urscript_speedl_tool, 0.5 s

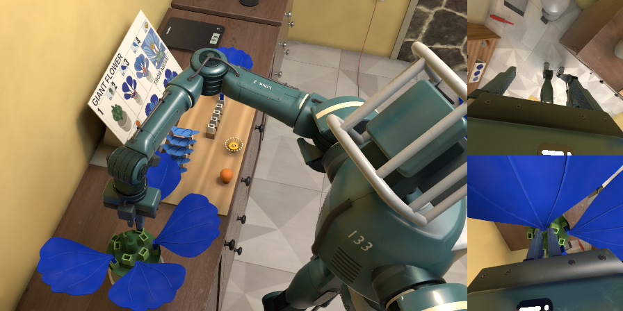R -169 1006 616, -2 100 1, 97 2 -22, 11. L 13 944 220, 0 100 0, -21 0 98, 110. Base. Camera 1242, 4 78 63, 100 -5 0

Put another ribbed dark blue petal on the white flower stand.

speedl(in_tool([0.001, -0.001, 0.022, 0.00, 0.00, 0.00]), a=5) # right
rq_move(235) # right
speedl(in_tool([0.000, 0.000, 0.000, 0.00, 0.00, 0.00]), a=5) # left
rq_move(0) # left
set_base([0.000, 0.000, 0.000])
